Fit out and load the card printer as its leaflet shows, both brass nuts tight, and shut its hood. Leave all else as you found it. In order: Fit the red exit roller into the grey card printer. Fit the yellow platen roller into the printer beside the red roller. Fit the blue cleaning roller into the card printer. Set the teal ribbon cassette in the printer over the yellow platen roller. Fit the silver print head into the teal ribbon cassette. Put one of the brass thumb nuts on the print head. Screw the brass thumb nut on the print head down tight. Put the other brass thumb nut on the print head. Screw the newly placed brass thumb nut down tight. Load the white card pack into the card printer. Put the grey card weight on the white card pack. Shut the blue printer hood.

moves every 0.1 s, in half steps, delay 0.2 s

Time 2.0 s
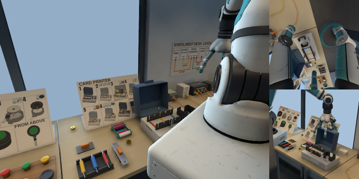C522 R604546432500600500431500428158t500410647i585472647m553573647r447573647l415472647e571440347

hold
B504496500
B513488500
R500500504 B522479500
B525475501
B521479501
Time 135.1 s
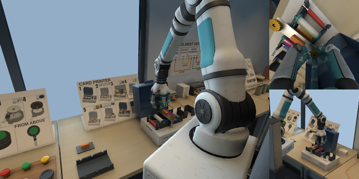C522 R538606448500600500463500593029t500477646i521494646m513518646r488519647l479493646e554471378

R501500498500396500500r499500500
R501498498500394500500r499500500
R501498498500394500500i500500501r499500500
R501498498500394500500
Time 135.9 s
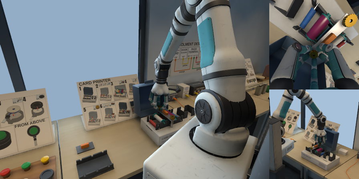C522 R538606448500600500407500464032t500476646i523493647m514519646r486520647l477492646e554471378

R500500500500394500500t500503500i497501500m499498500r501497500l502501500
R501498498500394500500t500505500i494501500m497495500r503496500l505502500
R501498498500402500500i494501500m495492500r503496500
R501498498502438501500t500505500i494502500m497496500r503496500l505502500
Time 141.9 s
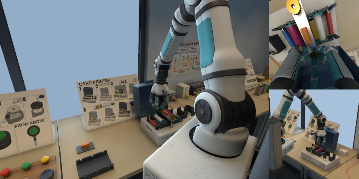C522 R538607448500600500436500577020t500482646i516494646m511514646r489515646l482495646e554471379

R504496498500606500500t500507497i490504495m492493495r506491495l511501495
R504498498500606500500t500502499i497501499m497498499r502497499l503500499
R504498498500602500500t500499500i500499500m500500499r499500500l499500500
R504498498500570500500i500500499m500500499
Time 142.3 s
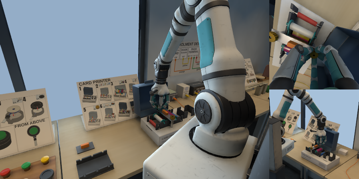C522 R538607448500600500508500600021t500482647i517494646m511514647r489515646l482495646e554471379

R504498498500530500500t500499499i500500499m500500499r499500499
Ri501501499m499501499r499501499l499499499
Rt500497500i503500500m501503500r498503500l497498500
Rt500496500i503500499m501504500r498503500l496498500
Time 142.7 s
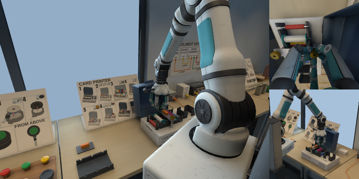C522 R538606448500600500548500588025t500480646i519493647m513516647r488516646l481495646e554471379

R501498498500498500500t500497500i503500499
R501498498500466500500m501501500
R501498498500424500500t500499500i502499500
R501498498500400500500i501499501
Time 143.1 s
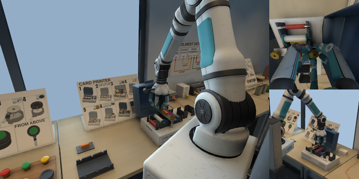C522 R538606448500600500545500589031t500476646i522493646m514519646r486519646l477493646e554471379

R501500498500394500500m500501500
R500500500500394500500
R500498500500394500500
R501498498500394500500
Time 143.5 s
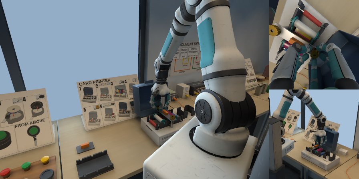C522 R538606448500600500474500597032t500476646i523492647m515519646r486519646l477493646e554471379

R501498498500396500500
R501498498500396500500
R503498499500394500500
R503500499500394500500
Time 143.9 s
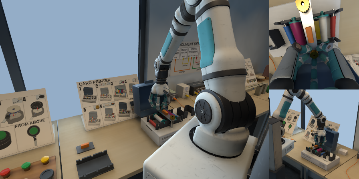C522 R538606448500600500414500551033t500476646i523492647m515520647r486519646l477493646e554471379

R501500498500396500500
R501498498500396500500
R501498498500394500500i501500500
R501498498500394500500
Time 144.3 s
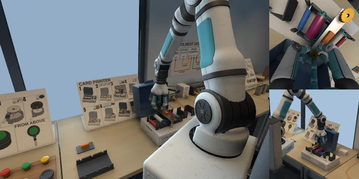C522 R538606448500600500403500476033t500476646i522493646m515520647r486519646l477493646e554471379

R501498498500394500500i500501500
R501498498500394500500t500503500i496501500m498497500r502498500l503501500
R501500498500396500500t500507500i493502500m496494500r504495500l507502500
R501500498500434500500t500507500i495501500m496494500r505493500
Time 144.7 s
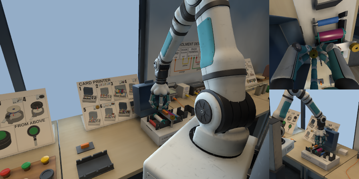C522 R538606448501600500448500414033t500476646i523493646m514520647r486519646l477493646e554471378

R503498499500514500500t500502500i495502500r502497500
R501498498499580502500i499500500r500499500l501500500
R501500498502604501500t500505497i493502496m496495496r503494496l507502496
R503500499500606500500t500510495i488504493m492491493r507489493l513503493
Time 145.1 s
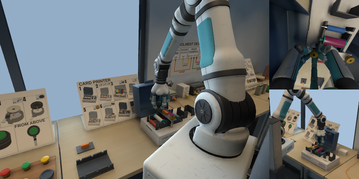C522 R538606448501600500467500406023t500480647i518494647m511515647r489516647l481494647e554471379

R503498499500606500500t500512494i485505491m490489492r509486491l516504491
R503498499500606500500i486505492
R501498498500606500500
R501498498500606500500r508486492
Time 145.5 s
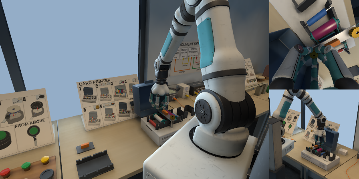C522 R538607448500600500410500457021t500482646i517495646m510514646r490516646l482495646e554471379

R503498499500604500500i487503493
R503496499500604500500
R503496499500606500500
R503498499500606500500
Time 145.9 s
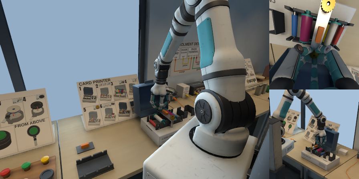C522 R538607448500600500405500532021t500482646i517495646m510514646r490516646l482495646e554471379

R504498498500606500500
R504498498500606500500
R504498498500606500500t500510495i486503492r507485491
R504498498500606500500t500506497i491502495m495493495r504491495l509502495
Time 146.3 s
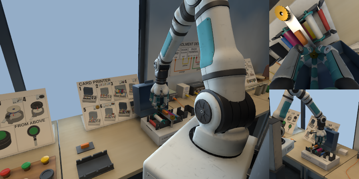C522 R538607448500600500455500590021t500482646i517495646m510514646r490516646l482495646e554471379

R504498498500606500500t500501499i498500499m499499499r501498499l502500499
R502498497500590500500t500499500i501500500m500501500r500501500l499500500
R502498497500518500500
R502498497500442500500t500499500m499501500r499500500l499499500
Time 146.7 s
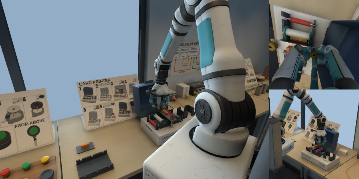C522 R538607448500600500531500595023t500481646i518495647m512515646r490516646l482495646e554471379

R501498498500402500500i500500499m500501500r499500500l499499500
R501498498500394500500t500497500i502498500m502502500r497503500l496499500
R501498498500394500500i503498499m503502499r498503500
R503498499500394500500
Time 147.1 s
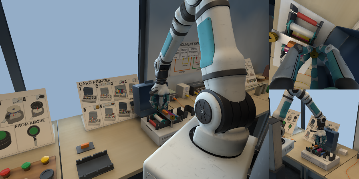C522 R538607448500600500490500599026t500479646i520495646m512517647r489517647l480494646e554471379

R503498499500394500500t500499500i502499500r499501500
R501500498500396500500t500499500l499499500
R501500498500396500500t500499500m500501501r499500500
R501498498500394500500t500499500
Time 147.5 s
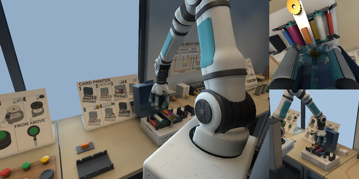C522 R538606448500600500423500563031t500477646i522493646m514519646r487520647l477493646e554471379

R501498498500394500500
R501498498500394500500
R501498498500396500500
R501498498500396500500i501499501
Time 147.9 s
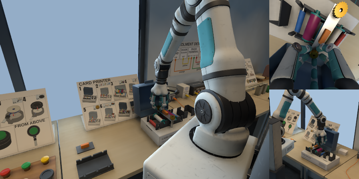C522 R538606448500600500400500491033t500476646i522494646m514520647r486520647l477492646e554471379

R501498498500394500500
R502500501500394500500t500501500i499500500m499498500r501498500l501500500
R502500501500394500500t500504500i496501500m497495500r503496500l504501500
R501498498500396500500t500508500i495501500r503496500l507502500
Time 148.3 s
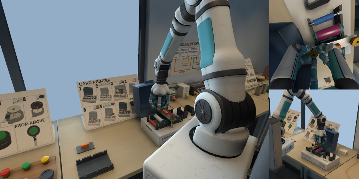C522 R538606448500600500436500423033t500476646i523493647m514520647r486520647l477492646e554471379

R501498498502422501500t500504500i495501500m497495500r503495500l504502500
R501498498502464501500t500502500i495502500m496495500r503495500l505502500
Rt500499500i495502500m499499500r501499500l500500499
R501500498500500500500t500505498i495502497m496494496r504495496l507503497
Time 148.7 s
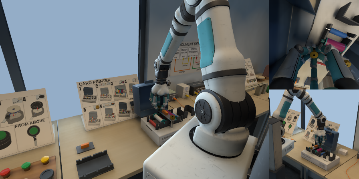C522 R538607448500600500494500400023t500481647i519494647m511516648r488516647l481493647e554471379

R501500498t500510495i489503493m493490492r508490492l512505493
R501500498500526500500r507491494
R501498498500568500500i491503494m494491494
R501498498500598500500i491504495l511503495
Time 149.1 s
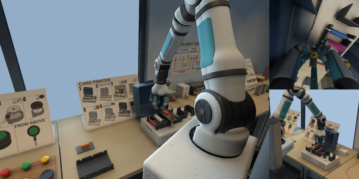C522 R538607448500600500493500400021t500481647i517494646m510515647r489514646l482494647e554471379

R502498497500606500500t500509496i490505494m493490494r507490494l512503494
R502498497500606500500t500510495i488505493m492489493r507488493l514504493
R502498497500604500500t500511495i487506493m491488492r508487492l515505492
R504498498500604500500
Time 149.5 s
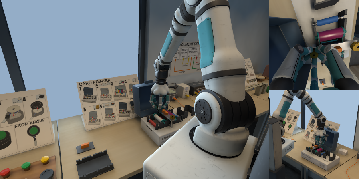C522 R538607448500600500430500428020t500482646i517494646m511514646r490515646l482494646e554471379

R504498498500606500500
R501498498500606500500m491487492l515504492
R501498498500606500500
R501498498500606500500
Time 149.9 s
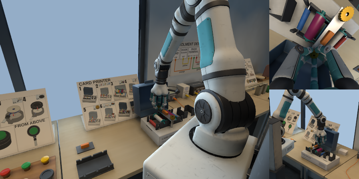C522 R538607448500600500400500498020t500482646i517494646m510515646r490515647l482494646e554471379

R502498497500606500500
R504498498500606500500
R504498498500606500500
R502498497500604500500i487505492r507486491
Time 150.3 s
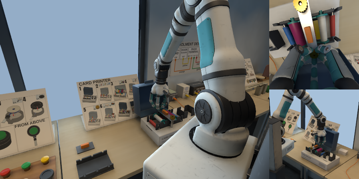C522 R538607448500600500428500569020t500483646i517494646m511515647r490515647l482494646e554471379

R502498497500604500500
R504498498500606500500t500505497i493503496m495493496r504492496l507502496
R504498498500606500500t500499500i500500501m500499500r501500500l501500500
R502498497502580501500i501500500m500501500r500501500l499500500
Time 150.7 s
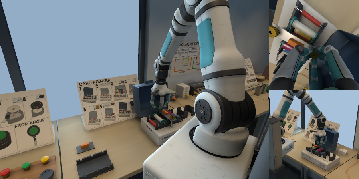C522 R538607448500600500496500600020t500483646i517494646m511515647r490515646l483494646e554471379

R502498497500502500500m500501500r499500500
R501498498500430500500t500499500i500500499r499500500l499499500
R503500499500400500500i500500499m500500499r499500500l498499500
R503500499500394500500t500495500i504498500m503503499r497504500l495498500
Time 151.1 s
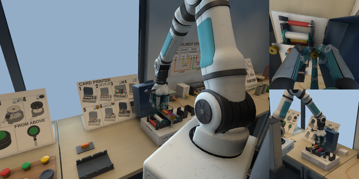C522 R538607448500600500524500597025t500481647i519494647m512517648r489517647l482494646e554471379

R501498498500394500500i505498500r497504499l496499500
R501498498500394500500i504499500m503503499r497502499
R501498498500394500500i501500500m501501500
R500498500500396500500
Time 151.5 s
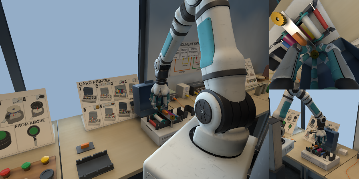C522 R538607448500600500449500586032t500476647i523492647m514520647r487520646l478492646e554471379

R500498500500396500500
R501498498500394500500m499499500
R501498498500394500500
R501498498500394500500
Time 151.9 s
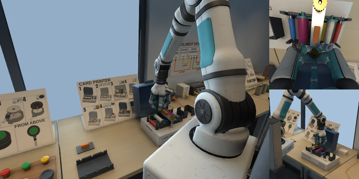C522 R538607448500600500403500526034t500476647i523492646m515520647r485520646l477492647e554471379

R503500499500394500500
R503500499500396500500
R501500498500396500500i501499501
R501498498500394500500t500502500i499500500m499498500r501499500l502501500
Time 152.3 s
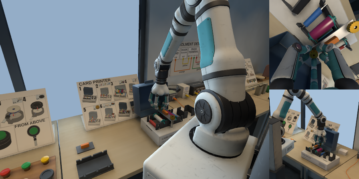C522 R538607448500600500413500450033t500476647i523493646m514520647r485520646l477492647e554471379

R501498498500394500500t500505500i495501500m497496500r503497500l505502500
R501498498500400500500t500505500i495502500r505494501
R501498498502466501500t500505500i495502500m497496500l505502500
R501498498502548501500t500501500i495502500m497496500r503496500l501500500
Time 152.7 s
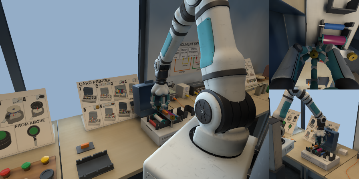C522 R538607448500600500473500404028t500479647i521493647m513517647r487518646l480493647e554471379

R501498498500594500500t500502499i497501500r501498499l502500499
R501500498500604500500t500506497i494502497m496495497r504493496l508501496
R503500499500606500500t500510495i489504493m493492493r507488493l514503493
R503498499500606500500t500512493i485506490m491488490r510485490l518504490
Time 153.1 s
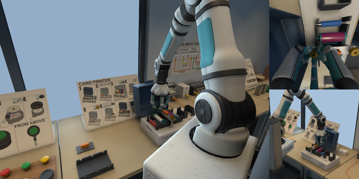C522 R538607448500600500442500418023t500480647i518494648m511515648r489516648l480494647e554471379

R503498499500606500500t500511494m491489492l517504491
R503498499500606500500i487505492
R503498499500606500500r509486491
R503498499500606500500l516503491
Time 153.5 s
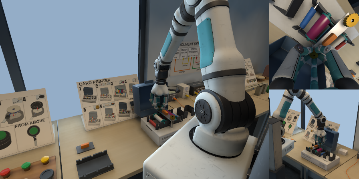C522 R538607448500600500402500483020t500482646i516495646m510514646r490515647l482495647e554471379

R503498499500606500500
R504498498500604500500
R504498498500572500500
R504496498500530500500t500510495m491488492r508485491l516501492
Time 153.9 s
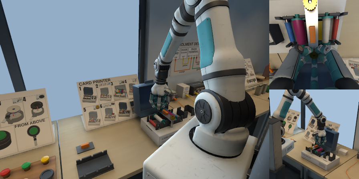C522 R538607448500600500418500557020t500482646i517494646m511515646r490515647l482496646e554471379

hold
hold
R504498498500530500500t500512493i483507489m488486489r510481488l519502489
R504498498500562500500t500520488i474510481m482478481r515474479l529505481
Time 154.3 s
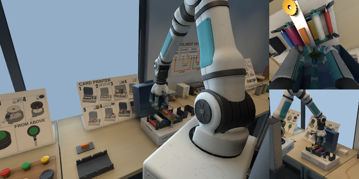C522 R538607448500600500433500574020t500482646i517494646m511514646r490515647l482496646e554471379

R504498498500574500500t500522486i470511477m480475477r517471475l532506477
R505498496500570500500t500522486i470512477
R505498496500544500500l532505477
Rm480475477l532504478
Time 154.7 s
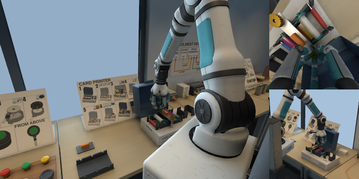C522 R538607448500600500469500595019t500483646i516494646m511514646r491515646l483496646e554471379

Ri471514477r515470476l532503478
hold
R502498497500504500500
R502498497500526500500i471515476m479476476r514470476l532501478
R503498495500546500500
